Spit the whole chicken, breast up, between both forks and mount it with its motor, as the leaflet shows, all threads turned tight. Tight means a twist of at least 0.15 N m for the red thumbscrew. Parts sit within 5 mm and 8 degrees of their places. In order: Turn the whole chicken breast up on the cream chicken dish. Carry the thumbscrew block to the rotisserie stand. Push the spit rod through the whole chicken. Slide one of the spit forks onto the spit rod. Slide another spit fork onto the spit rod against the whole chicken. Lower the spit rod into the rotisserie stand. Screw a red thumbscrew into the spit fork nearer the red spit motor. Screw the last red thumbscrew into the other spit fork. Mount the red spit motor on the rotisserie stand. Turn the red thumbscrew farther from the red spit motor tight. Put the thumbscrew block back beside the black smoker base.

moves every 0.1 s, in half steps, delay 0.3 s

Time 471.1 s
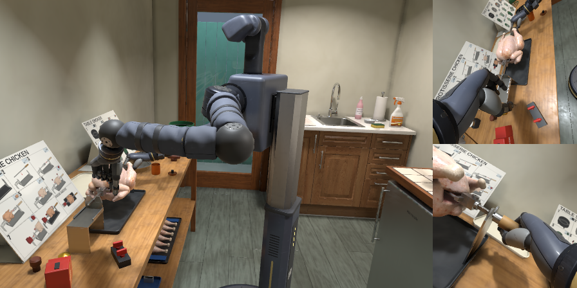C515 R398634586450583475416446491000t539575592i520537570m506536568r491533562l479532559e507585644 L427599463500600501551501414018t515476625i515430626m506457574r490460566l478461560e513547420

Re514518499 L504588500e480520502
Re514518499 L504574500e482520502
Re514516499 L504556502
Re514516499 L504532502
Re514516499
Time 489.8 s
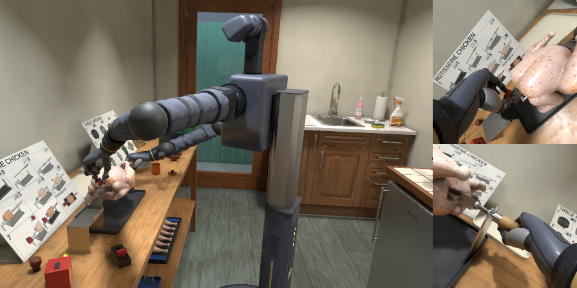C515 R398634586449582475417446491000t540575592i520537570m506536568r491533562l479532559e507586643 L400608505502600499594498466004t516466624i516439626m507456575r490460566l478461559e463538430

L504496500502566502500t498499501
R506488497 L504498502500568502500
L504496502500570502500
L506496503500578500500
L506496503500588500500t499498499e443490536
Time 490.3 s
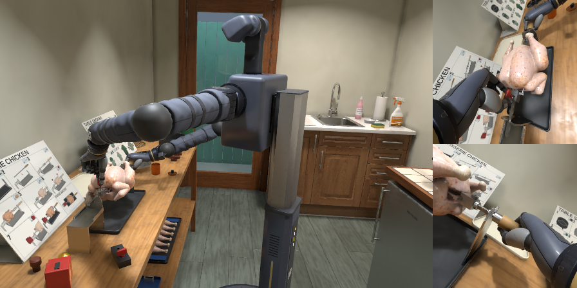C515 R398634586448582475417444491000t540575592i520537570m506536568r491533562l479532559e508587643 L400608505501600500555499416004t516467625i515440626m507456575r490460566l478461559e464537430

L504496504502596500500i500503499
Re518516496 L504496502502604500500e426488560
L506498501500608500500t499498499
L504496502500610500500
Re516518498 L506498501500610500500t499498499e437494575
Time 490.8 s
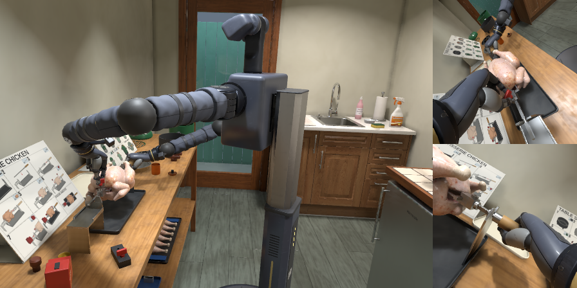C515 R398634586448582475417445491000t540575592i520537570m506536568r491533562l479532559e508587642 L400608506500600500481500402003t515467625i515440626m507456575r490460566l478461559e452536438

L506498499500610500500t499497499
L504492500498578500500i500502499
L504486500498512500500t500497499
L506480497498454502500e521492470
L506476497498416502500e542490443
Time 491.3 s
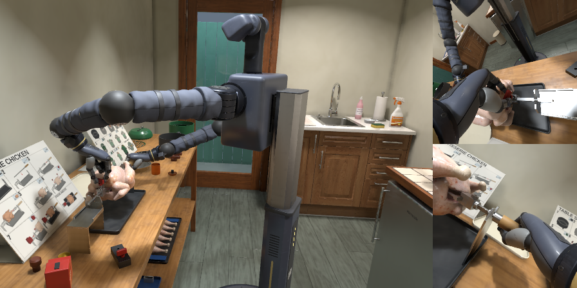C515 R398634586448582475417445491000t540575592i520537570m506536568r491533562l479532559e508587642 L400608506500600501406501466003t515467625i516441625m507456575r490460566l478461559e435534457

L504480498500396502500t500498499e557498428
R506486497 L504488500500390500500t500499500i500499500
L504494502500390500500t500501501
L504498502500390502500t500502501i500498501
L504496500500396502500
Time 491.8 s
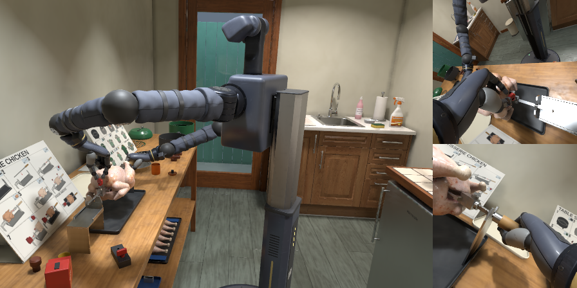C515 R398634586448581474417444492000t540575592i520537570m506536568r491533562l479532559e508587643 L400604506500600499429500430000t515464624i516442625m507456575r490460566l478461559e441533449

L504496500500408502500
L504498502500416502500
L504498502500422502500
L504496502500426502500
R506488499474500499500 L504496502500428500500
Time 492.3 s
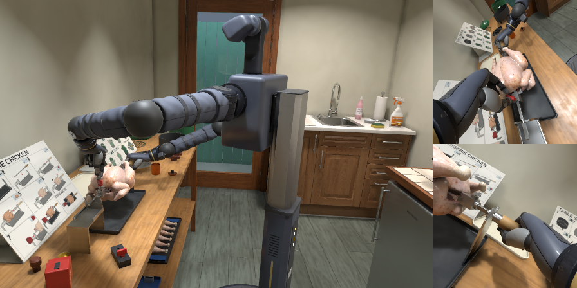C515 R398633586448582475417445491000t540575592i520537570m506536568r491533562l479532559e508587643 L400604505501600499518499402002t515466624i516440626m507456575r490460566l478461559e460537432

L504498502500428500500
L502498502500428502500
L502498500500426502500
L502496500500420502500
L502496502500412500500
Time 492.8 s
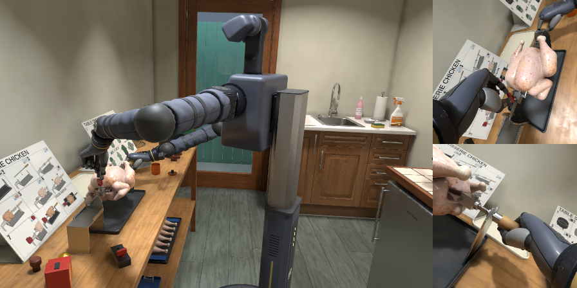C515 R398634586448582475417444491000t540575592i520537570m506536568r491533562l479532559e508587643 L400604506501600499578499437002t515466624i516440626m507456575r490460566l478461559e466538428

Re518518498 L502496502500404500500e426486548
L502498500498396500500
L502496500496406502500
L506504501498444500500
L504510500498478498500
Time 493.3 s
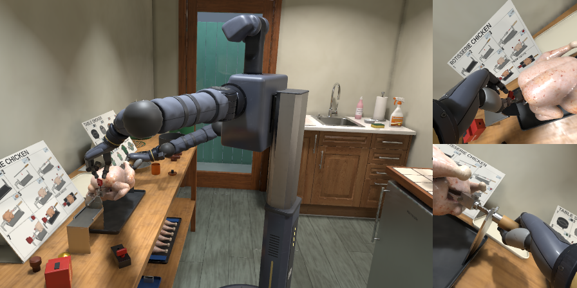C515 R398634586448582475417445491000t540575592i520537570m506536568r491533562l479532559e508587643 L400604506501600501599499510002t515466624i516440626m507456575r490460566l478461559e456536435

L506516497500498498500
L506516499500510500500
L504512500500518500500
L504506502500518500500
L504500502
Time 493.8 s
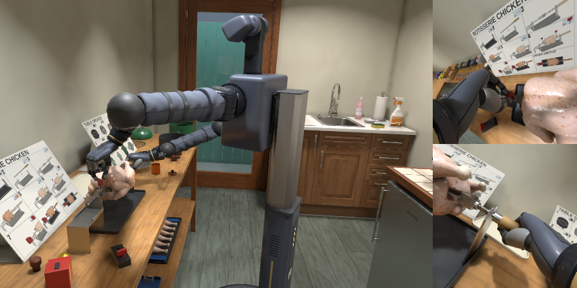C515 R398634586448582475417445491000t540575592i520537570m506536568r491533562l479532559e508587643 L400606505500600500585500553002t515466624i516440626m507456575r490460566l478461559e445534445

hold
hold
L504498500500548500500
L504498500500594500500
L506496497500602502500
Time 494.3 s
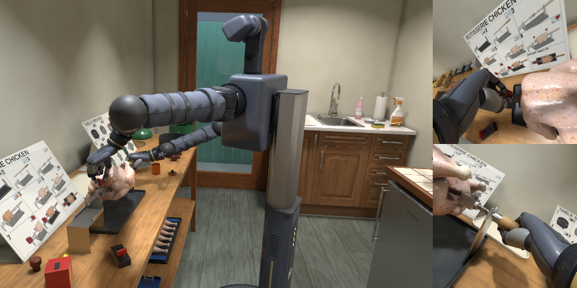C515 R398634586448582475417445491000t540575592i520537570m506536568r491533562l479532559e508587643 L400608505500600500590500543002t515466624i516440626m507456575r490460566l478461559e447535443

L504496498500592502500
L504496500500584502500i500502500
L504496502502574502500i500502499
L504496502502568500500i500503499
L504496500502566500500
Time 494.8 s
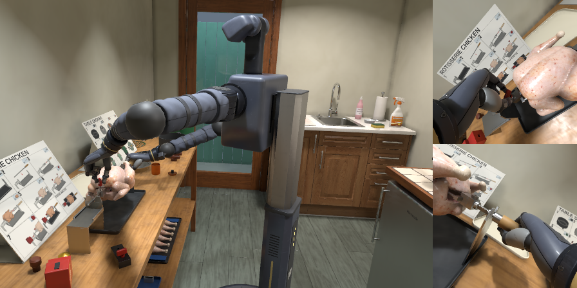C515 R398634586448582475417445491000t540575592i520537570m506536568r491533562l479532559e508587643 L400608505501600499597499476004t516466625i516439626m507456575r490460566l478461559e461537431

L504496500500564502500t498499499i500503499
L504498502500564502500
L504496502500566500500
L504496502500570500500
L504496502500578500500t500498500i501504499
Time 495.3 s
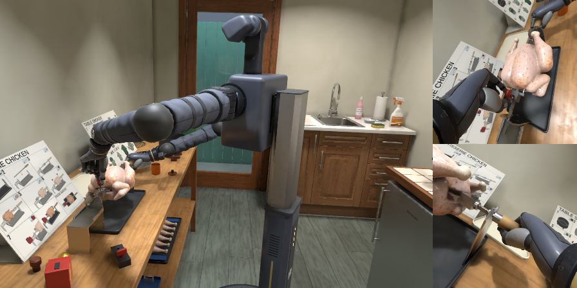C515 R398634586448581474417445491000t540575592i520537570m506536568r491533562l479532559e508587643 L400608505500600499563499422003t516466625i515439626m507456575r490460566l478461559e465538429

Re516516498 L506496501502586500500t500493498i501508497m500500498r500499498l501500499e445488536
L506496501502596500500t501487496i502513495m500500497r500500497l501500497
L504494502500606502500i502513496m500500497r500500497
L506498503500612500500m500500497r500500497l501500497
L506496501500614500500t502488496i502512496m500500497r500500497e426490580
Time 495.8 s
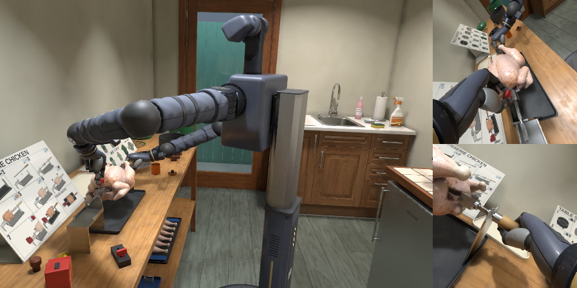C515 R398634586448581474417444491000t540575592i520537570m506536568r491533562l479532559e508587643 L400609505501600499498500400002t515466624i516441625m507456574r490460565l478461559e455536435

L506496501500614500500t502489496i502510496m500500497r500500497l500499498
L504496502498612500500t502491497i501508497m500500497r500500497l500500498
L504492502498564500500t502493498i501506498m500500497l500500498
L504484500498494500500t502494499i501505499m500500497r500499497l500499498
L506478497498440502500t501496499i500503499m500500497
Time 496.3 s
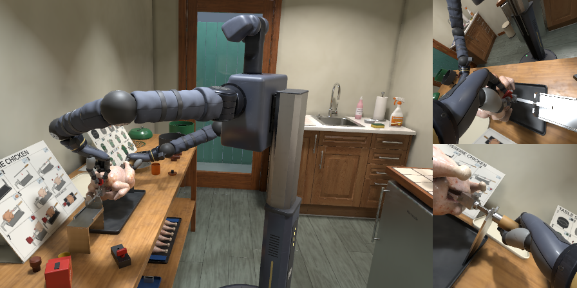C515 R398634586448581474417444492000t540575592i520537570m506536568r491533562l479532559e508587643 L400608505500600501413500451000t514464623i516443625m507456569r490460561l479460555e437534454

L506476497500408502500t501497499i500503499r499498499e548494437
R506486497 L506480497500394502500r499499501e563494425
L504488500500390502500t500498500i500502500m500500501r500499502l500500501
L504494502500390500500t499499500i500501500m500500503r500500502l500501502
L504498502500390500500t499504501i499495501m499501509r500501508l501502507
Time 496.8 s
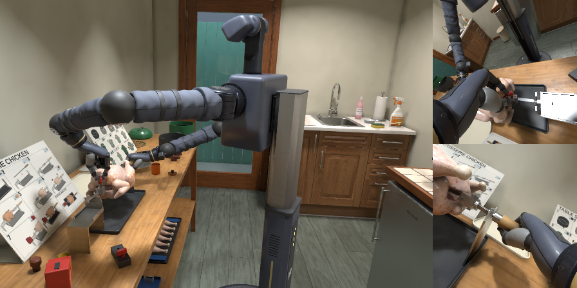C515 R398634585448581473417444492000t540575592i520537570m506536568r491533562l479532559e509588643 L400605506500600500419500441000t516463624i516443625m507456565r490459557l479459552e439533452

L504498502500398502500
L504496502500410504500r500501505
L504496502500418504500
L504498502502422502500
L504498502502426500500m500500501
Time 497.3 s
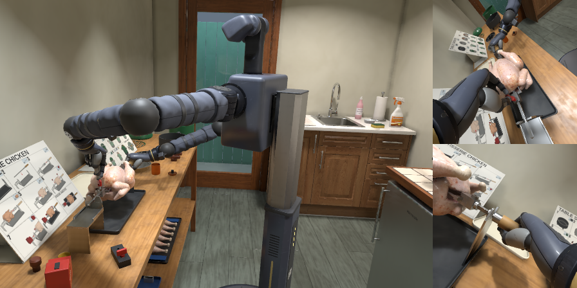C515 R398633586448581475417444491000t540575593i520537570m506536568r491533562l479532559e508587643 L400604505501600499507499400000t515464624i516441625m506457572r490459565l479461558e458536434

L504498502500430500500
L504498502500428500500
L504496502500426502500
L502496500500426502500
L502496500500418502500
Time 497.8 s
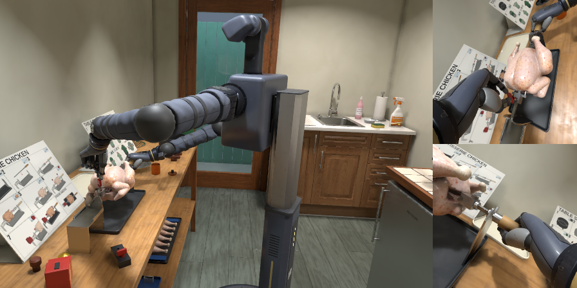C515 R398633586448582475417444491000t540575593i520537570m506536568r491533562l479532559e508587643 L400604505501600499571499430002t515465624i516440625m506457574r490460566l479461559e467538428

L502496500500408500500
Re516516498 L502496502500402500500e421482552
L502498502498396500500
L500498500496416502500
L504506502498456500500
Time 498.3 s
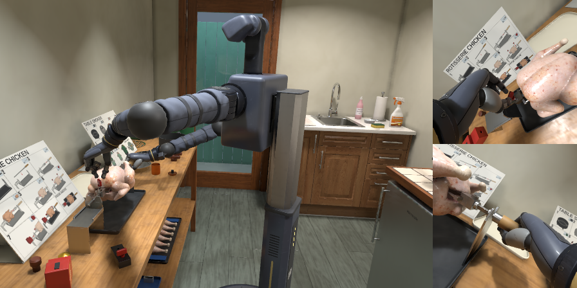C515 R398633586448582475417444491000t540575593i520537570m506536568r491533562l479532559e508587643 L400603505500600501600500498002t515465624i516440625m506457574r490460566l479461559e459537433

L506512499
L506518497500502498500
L504516498500512498500
L504510500500520500500
L504504502500516502500
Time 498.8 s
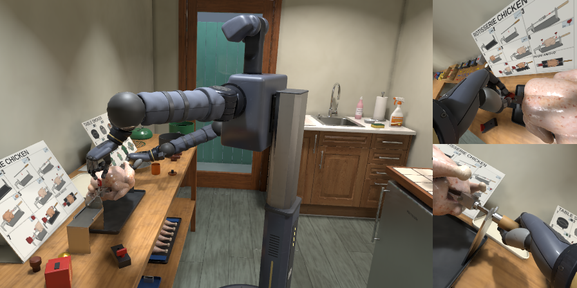C515 R398633586448581475417444491000t540575593i520537570m506536568r491533562l479532559e508587643 L400605506499600500585500553002t515465624i516440625m506457574r490460566l479461559e445534444

hold
L504496502500502500500
L504496502
hold
L504498502500530500500
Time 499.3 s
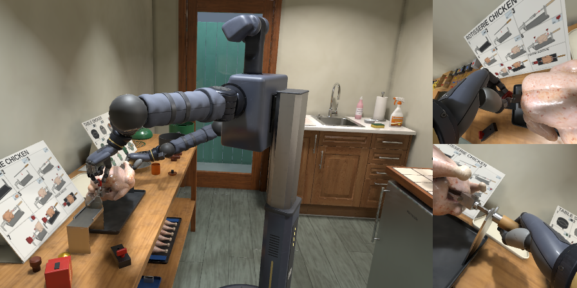C515 R398633586448582475417444491000t540575593i520537570m506536568r491533562l479532559e508587643 L400608505500600500590500543002t515465624i516440625m506457574r490460566l479461559e447535443

L504498502500576500500
L506496499500598500500
L506496499500596502500
L504498500500588502500i500501500
L504498502502578500500i500502500
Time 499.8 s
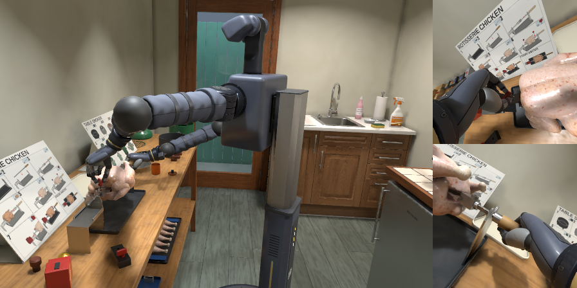C515 R398634586448581474417444491000t540575593i520537570m506536568r491533562l479532559e508587643 L399608506501600500598499518002t515465624i516440625m506457574r490460566l479461559e453536437

L504496502502570500500
L504496500502566502500i501503499
L504496500500564502500t499500500
L504498500500564500500t498500500
L504496502500566500500
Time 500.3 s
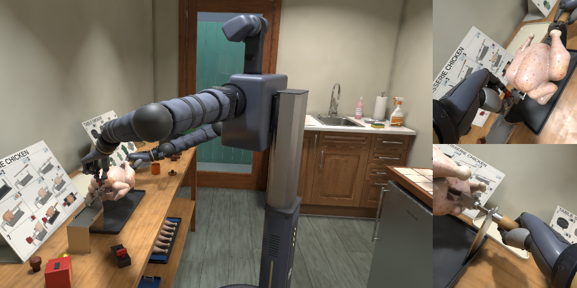C515 R398633586448582475417444491000t540575593i520537570m506536568r491533562l479532559e508587643 L400608506501600499582499442003t516466624i515439626m506457574r490460566l479461559e465538429

L504496502500568502500i500503500
L504496504500576500500
L504496502500584500500e447490534
L504498502502592500500t499499500
Re516516498 L506498501500604500500t499498500i500502499e428486558
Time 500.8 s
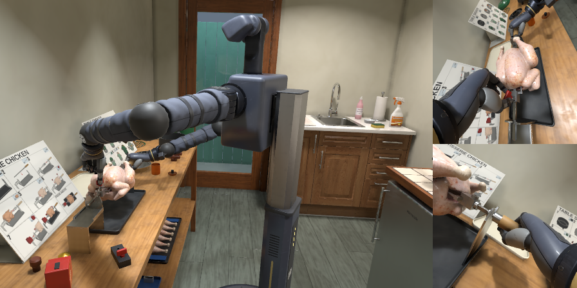C515 R398634586448581474417444491000t540575593i520537570m506536568r491533562l479532559e508587643 L400608505500600499534499406003t515467624i516440626m506457575r490460566l479461559e462537431

L506498501500612500500
L502494502500614500500e428488578
L504498502500614500500
L504496502498614500500t499497499
L506494501498582500500t498497499e463492554
